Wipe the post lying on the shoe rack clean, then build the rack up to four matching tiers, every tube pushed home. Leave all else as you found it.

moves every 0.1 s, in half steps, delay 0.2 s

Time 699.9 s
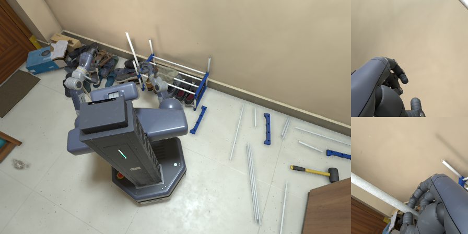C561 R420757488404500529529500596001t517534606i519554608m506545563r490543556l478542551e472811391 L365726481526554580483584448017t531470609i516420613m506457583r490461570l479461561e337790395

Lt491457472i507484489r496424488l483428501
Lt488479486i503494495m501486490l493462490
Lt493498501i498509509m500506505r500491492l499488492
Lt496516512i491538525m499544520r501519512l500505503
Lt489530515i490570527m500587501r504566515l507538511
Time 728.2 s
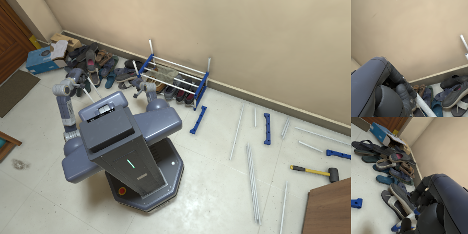C561 R407809480476594524433466565018t517524607i517570608m506543574r490541566l479539559e454811390 L340752463511588547497548412000t521456580i517451625m506457574r490459566l478462560e326781370

L501558504i501512495
Li502513495
Li502515495
Li504521493
Li504522492
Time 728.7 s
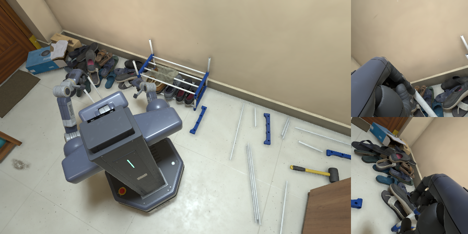C561 R407809480476594524433466565018t517524607i517570608m506543574r490541566l479539559e454811390 L340752463511587548497549413000t521456580i516443627m506457574r490459566l478462560e326782369

L501550504
L500534500i500519493
L502520499i503520492
L501514502i505520492
L501510502i505518492
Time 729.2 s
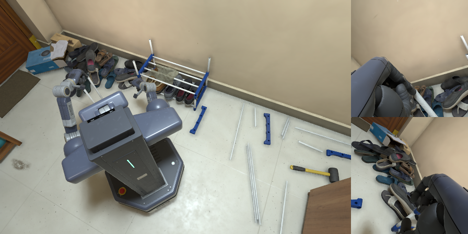C561 R407809480476594524433466566018t517524607i517570608m506543574r490541566l479539559e454811390 L340752462511587548497548412000t521456580i517448626m506457574r490459566l478462560e326782369

L502510499
L502516499i505513493
L500524497i503509495
L500534497
L499540498i503508496e504518482
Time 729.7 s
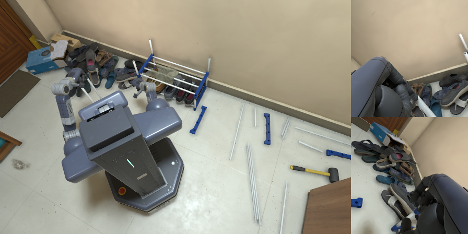C561 R407809480476594524433466566018t517524607i517570608m506543574r490541566l479539559e454811390 L340751462511589545497545411000t521456580i519460622m506457574r490459566l478462560e325779371

L499546498i502508496
L499548498i502510495
L500550500i502511495
L500552500
L501554502i502515494
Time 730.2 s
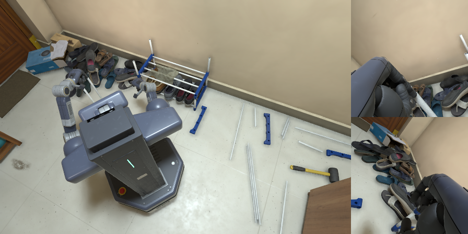C561 R407809480476594524433466566018t517524607i517570608m506543574r490541566l479539559e454810390 L340752462511588547497547412000t521456580i517450625m506457574r490459566l478462560e325781369

L500556503i504520493
L500556503i505522492
Li505525491
Li506525491
Li506525490
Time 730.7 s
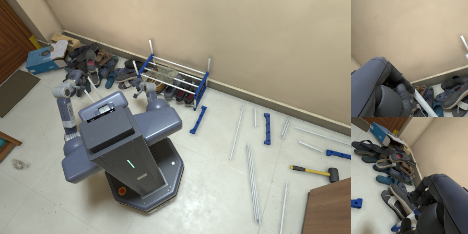C561 R407809480476594524433466565018t517524607i517570608m506543574r490541566l479539559e454810390 L340752461511587549497549413000t521456580i516443627m506457574r490459566l478462560e326783367

Li506524490
Li507524490
L500552507
L502544509
L500536510i507523490
L500526510
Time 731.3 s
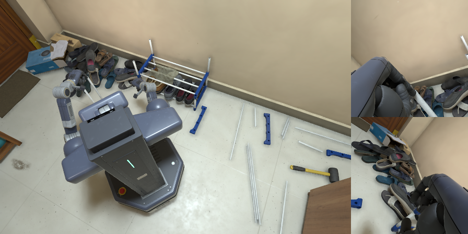C561 R407809480476594524433466565018t517524607i517570608m506543574r490541566l479539559e454810390 L340752461511587549497549413000t521456580i517449625m506457574r490459566l478462560e326782368

L502522509i506519491
L503522508i507518490
L502522503
hold
Li505512493
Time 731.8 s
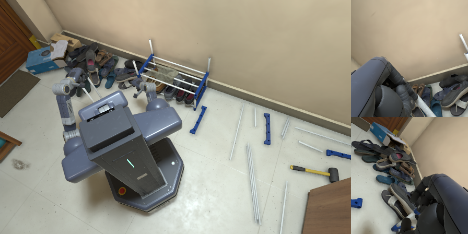C561 R407809480476594524433466566018t517524607i517570608m506543574r490541566l479539559e454811390 L340751464511588545497546411000t521457581i518458622m506457574r490459566l478462560e325779371

Li504509495
Li504507496
L500524497i503507496
L500518493
L500514487i502506497
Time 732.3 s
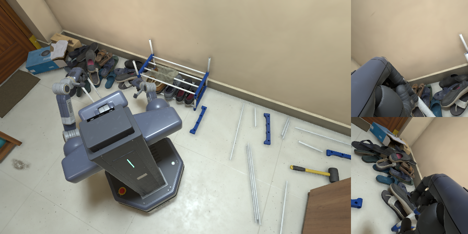C561 R407809480476594524433466566018t517524607i517570608m506543574r490541566l479539559e454810390 L340751464511589545497546411000t521457581i519461621m506457574r490459566l478462560e325779371

L502512486i501504498
L502512489i501503499
Li500503499
L501512502
L499510508i498502499
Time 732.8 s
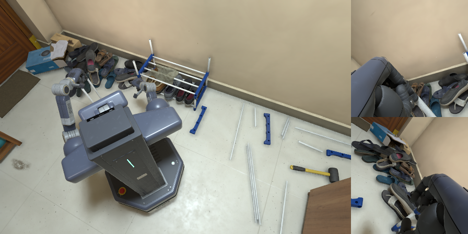C561 R407809480476594524433466566018t517524607i517570608m506543574r490541566l479539559e454811390 L340750461511589544497545411000t521457580i519459622m506457574r490459566l478462560e325779370

L498508511i500504498
L500508513
L500508510i499502499
Li498500500
Li497499500
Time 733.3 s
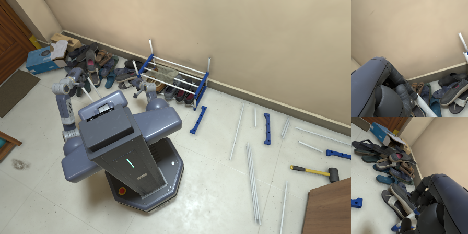C561 R406809480476594524433466566018t517524607i517570608m506543574r490541566l479539559e454810390 L340751463511589544497544410000t521456580i518457623m506457574r490459566l478462560e325778371

L500508500
Li498501499
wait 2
L502506503i498501499
L502508506
L502512503
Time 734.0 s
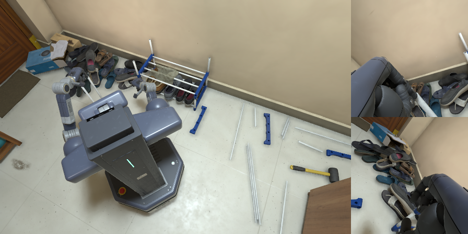C561 R406809480476594524433466566018t517524607i517570608m506543574r490541566l479539559e454810390 L340751464511589544497544410000t521456580i518455623m506457574r490459566l478462560e325778371

L502516499
L500522497i498500500
L499530496i498500500
L501538494i497499500
L502544496i497499500
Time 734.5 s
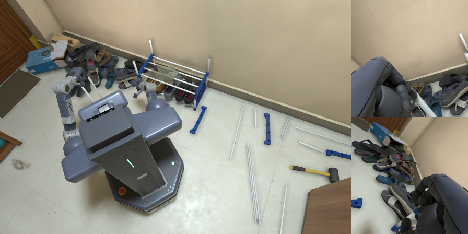C561 R407809480476594524433466566018t517524607i517570608m506543574r490541566l479539559e454810390 L340752464511589545497545411000t521457580i518454624m506457574r490459566l478462560e325779371

L502548499
L501552502
L500554503i497505498
L501556504i499511497
L502556506i500513496
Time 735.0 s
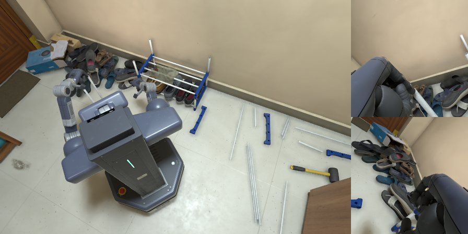C561 R407809480476594524433466565018t517524607i517570608m506543574r490541566l479539559e454810389 L340753463511587548497548413000t521456580i515442627m506457574r490459566l478462560e326782369

L502558506i500514496
Li502518494
Li503523493
Li504525492
Li504526491
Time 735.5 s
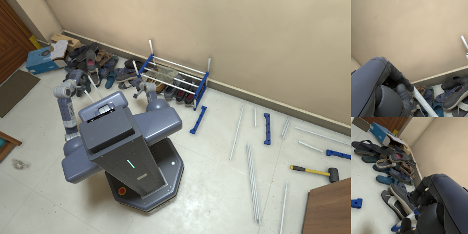C561 R407809480476594524433466565018t517524607i517570608m506543574r490541566l479539559e454810389 L340753462511586549497550413000t521456580i515437628m506457574r490459566l478462560e327783368

Li505527491
L502556506i506528490
L501558504i506529489
L502558503i507529489
L502558503i507530488
Li507530488
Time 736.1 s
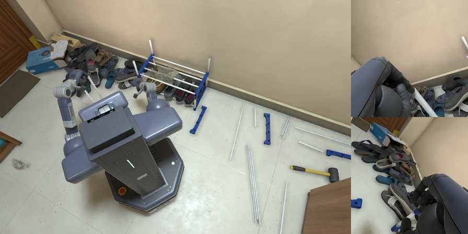C561 R407809480476594524433466565018t517524607i517570608m506543574r490541566l479539559e454810390 L340753462510586550497550414000t521456580i515441627m506457574r490459566l478462560e327783368

L501560504i507529488
Li507529488
Li507526488
Li507526488
hold
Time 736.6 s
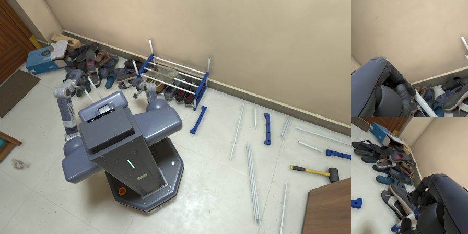C561 R407809480476594524433466565018t517524607i517570608m506543574r490541566l479539559e454810390 L340752462511586550497550414000t521456580i516448626m506457574r490459566l478462560e327783368

R498506501 Li508526487
R493516498499498498500 Li508527487
R485532494498496497500
R473556488495492494500 Li508527486
R465576484494490492500 L501564504
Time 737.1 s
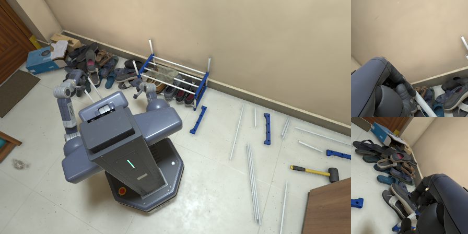C561 R406811479476594524432466565018t517524607i517570608m506543574r490541566l479539559e454811389 L340752462511586549497550413000t521456580i517449625m506457574r490459566l478462560e327783368

R460586480494488492500
R456590478494486492500 Li508526486
R457592477493486490500
R457592477494486489500
R457592480496486491500
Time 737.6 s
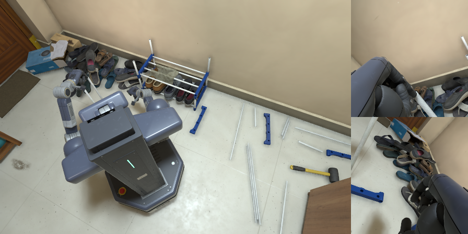C561 R396832474481597516423475558018t517524607i517570608m506543574r490541566l479539559e457811386 L340752462511586549497550413000t521456580i517451625m506457574r490459566l478462560e327783368

R456590478494486492500
R457590477494488492500
R457592477494488492500
R457592477493486490500
R457592477494486489500
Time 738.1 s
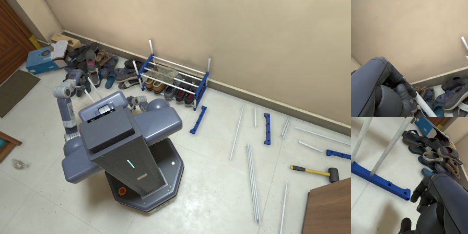C561 R384857467488599508414485549018t517524607i517570608m506543574r490541566l479539559e455811387 L340752462510586549497550413000t521456580i517451625m506457574r490459566l478462560e326783368

R459586479496488491500
R463580481495488494500
R472562486496490495500
R483540490498494497500
R492520493499498498500
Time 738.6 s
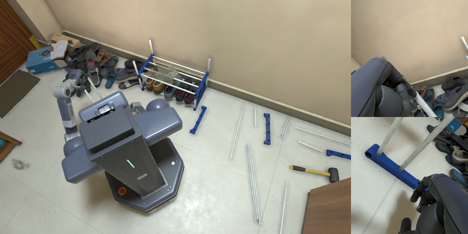C561 R373880461495600502408495538018t517524607i517570608m506543574r490541566l479539559e447808394 L340752462510586549497550413000t521456580i517451625m506457574r490459566l478462560e326783368

R499508498
hold
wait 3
R502504499
hold
hold
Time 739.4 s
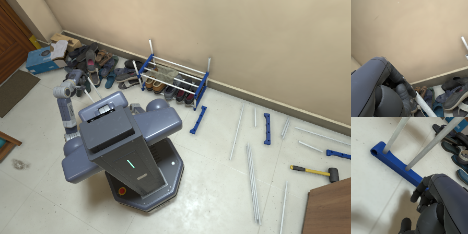C561 R372884460496600502407496537018t517524607i517570608m506543574r490541566l479539559e445807397 L340752462511586549497550413000t521456580i517451625m506457574r490459566l478462560e326783368

hold
L502562506
L502560506
L502558506
L503558508
hold
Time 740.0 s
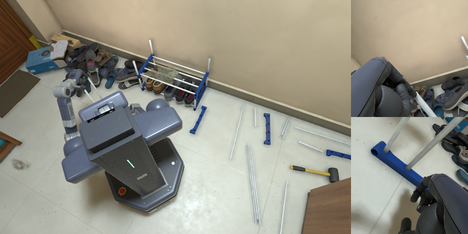C561 R372884460496600502407496537018t517524607i517570608m506543574r490541566l479539559e445807397 L340752462511587549497549413000t521456580i517452625m506457574r490459566l478462560e326782368

hold
hold
L501548502
L502536499i507523487
L500526500
L498518501
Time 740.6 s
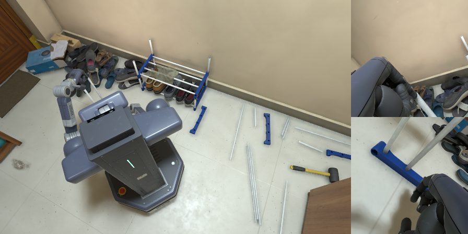C561 R372884460496600502407496537018t517524607i517570608m506543574r490541566l479539559e445807397 L340751462511587548497549413000t521456580i518455624m506457574r490459566l478462560e326782369

L500516503i506517489
L502516506i505512492
L502516509
L500516510i503507496
L500516507i503506497
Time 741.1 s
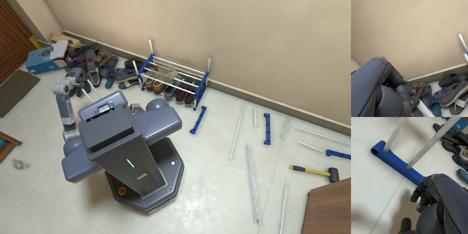C561 R372884460496600501407496537018t517524607i517570608m506543574r490541566l479539559e445808397 L340750463511589544497545411000t521457581i520467617m506457574r490459566l478462560e325779371

L502516506i502504498
L502518503i502505497
L502522499i501505498
Li501503498
Li501503498
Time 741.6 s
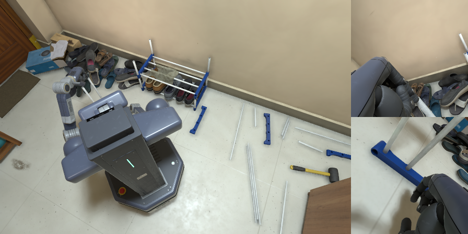C561 R372884460496600501407496537018t517524607i517570608m506543574r490541566l479539559e445808396 L341751464511589544497545411000t521457581i519463620m506457574r490459566l478462560e326778372

L500518500i501504498
Li500504498
Li500503499
L500514503i499502499
L499510506
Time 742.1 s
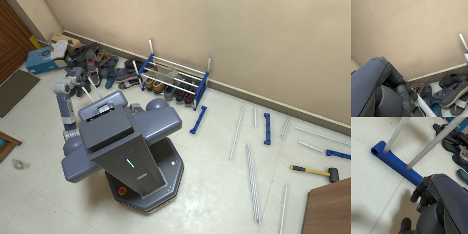C561 R372884460496600501407496537018t517524607i517570608m506543574r490541566l479539559e445807397 L340751464511589545497545411000t521457581i518457623m506457574r490459566l478462560e326779372

L498508507i499501499
L496508505i499500500
Li498499500
Li498499501
hold
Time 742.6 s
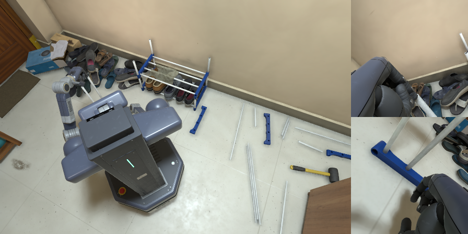C561 R372884460496600501407496537018t517524607i517570608m506543574r490541566l479539559e445808397 L339751465511589544497544410000t521456580i518456623m506457574r490459566l478462560e325778372

hold
L505506496i498498501
L506504491e495502494
L506500491
L504494492i498499500
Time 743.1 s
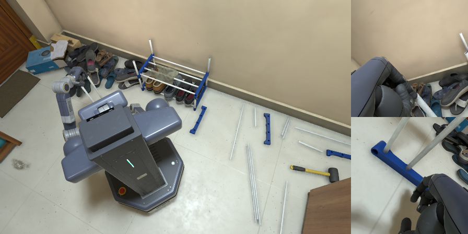C561 R372884460496600501407496537018t517524607i517570608m506543574r490541566l479539559e445808396 L340751465511589544497544410000t521456580i518454624m506457574r490459566l478462560e326778372

L504488495
L502488496i499498501
L502492499
Li500498501
hold
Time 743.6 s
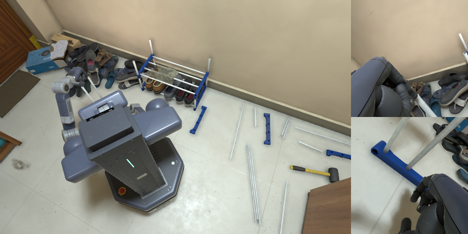C561 R372884460496600501407496537018t517524607i517570608m506543574r490541566l479539559e445808396 L340750463511589543497544410000t521456580i517454624m506457574r490459566l478462560e324777372

hold
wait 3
L502502499
hold
hold
L500498500
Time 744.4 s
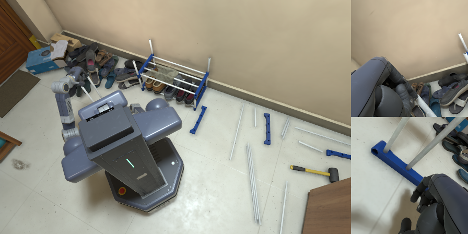C561 R372884460496600501407496537018t517524607i517570608m506543574r490541566l479539559e445808396 L340750463511589543497544410000t521456580i518453624m506457574r490459566l478462560e324777372

hold
L498504501
L497512502
L496516501
L497516500
L502520499
L502530499i500501500
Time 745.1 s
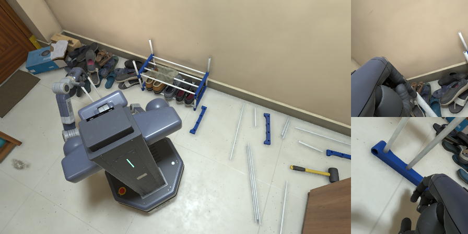C561 R372884460496600501407496537018t517524607i517570608m506543574r490541566l479539559e445808396 L340752464511589544497544410000t521456580i518452625m506457574r490459566l478462560e325778371

L502538499
L502544499
L503550500i500506498
L501554502i501511497
L502554503i502515496
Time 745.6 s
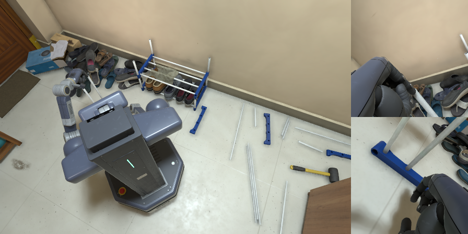C561 R372884460496600502407496537018t517524607i517570608m506543574r490541566l479539559e445807397 L340752463511588547497547412000t521456580i516443627m506457574r490459566l478462560e326781369

L502552506i503519495
L500552507i503520494
Li503520494
Li503521493
Li504522493
Li504522492
Li504523492
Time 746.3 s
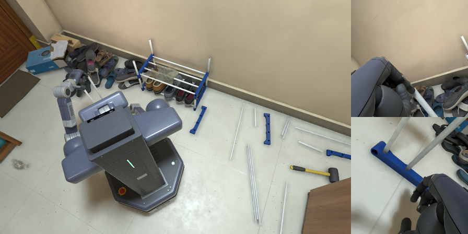C561 R372884460496600502407496537018t517524607i517570608m506543574r490541566l479539559e445808397 L340753462511587549497549413000t521456580i516442627m506457574r490459566l478462560e326783368

hold
L502556509i502523491
Li503521491
Li504521491
Li505522491
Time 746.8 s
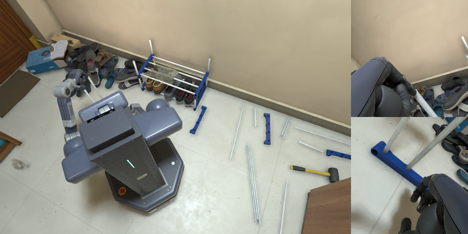C561 R372884460496600502407496537018t517524607i517570608m506543574r490541566l479539559e445808397 L340752463511587549497550413000t521456580i517448626m506457574r490459566l478462560e326782369

Li505523490
Li505524489
Li505522490
L502560509i505521490
hold
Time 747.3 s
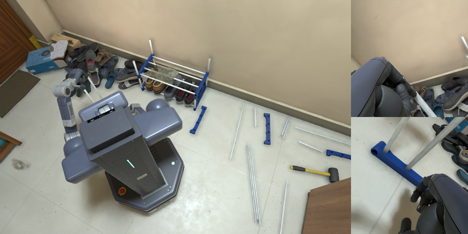C561 R372884460496600502407496537018t517524607i517570608m506543574r490541566l479539559e445808397 L340752463511587549497549413000t521456580i517451625m506457574r490459566l478462560e326782369

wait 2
L502560506
L503560508
hold
L503560508i504519491
L505556506i504519491
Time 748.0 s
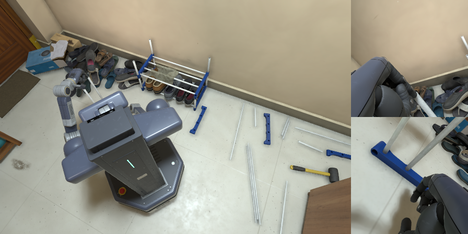C561 R372884460496600502407496537018t517524607i517570608m506543574r490541566l479539559e445808397 L340752463511587549497549413000t521456580i517452624m506457574r490459566l478462560e326782369

Li504517491
Li504516491
L504540502
Li503513492
Li502510494
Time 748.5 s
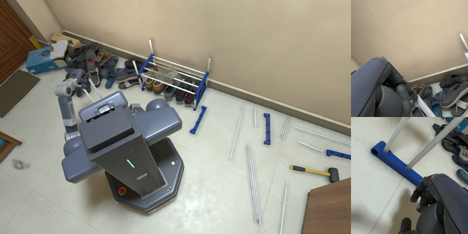C561 R372884460496600502407496537018t517524607i517570608m506543574r490541566l479539559e445808397 L340754464511588547497547412000t521457580i518459622m506457574r490459566l478462560e327782369

Li502507496
Li501505497
Li501504498
L501544502i501504498
L501548502i501504498
L501550502i501505498
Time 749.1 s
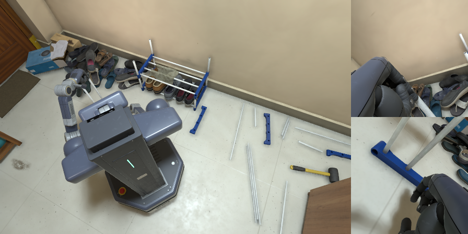C561 R372884460496600502407496537018t517524607i517570608m506543574r490541566l479539559e445808397 L341754464511588546497547412000t521456580i518459622m506457574r490459566l478462560e327782370

L501550502
L502552503
L502552503
hold
hold
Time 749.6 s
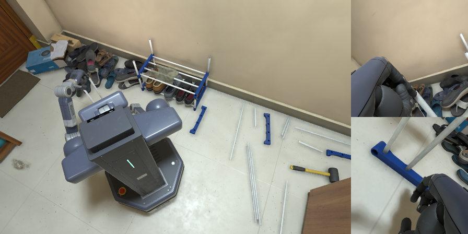C561 R372884460496600502407496537018t517524607i517570608m506543574r490541566l479539559e445808397 L340755463511587547497548412000t521456580i517450625m506457574r490459566l478462560e327783368

hold
L504544505
L502534506i502513495
L500514507
L499494506
L499470498497500500500i501509496
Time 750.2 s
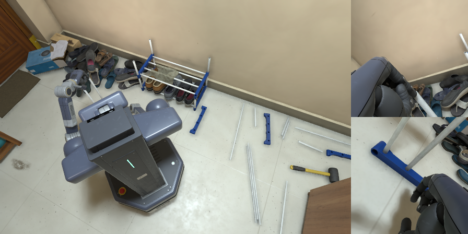C561 R372884460496600502407496537018t517524607i517570608m506543574r490541566l479539559e445808397 L340755463511588547497547412000t521456580i518452625m506457574r490459566l478462560e327783369

L494446489506498501500i501508496
L486438475514498502500i499496501
L478444461521496504500i498492503e483500478
L473452451528494504500i499493503
L469458443532494503500i499495502
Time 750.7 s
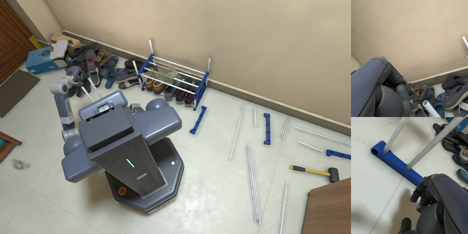C561 R372884460496600501407496537018t517524607i517570608m506543574r490541566l479539559e445808396 L338745462510587548498549413000t521457580i519461621m506457574r490459566l478462560e324777372

L467460443534496505500
L467460443534494505500
L469462446532494503500
L470466450531496504500
L478474461522496503500
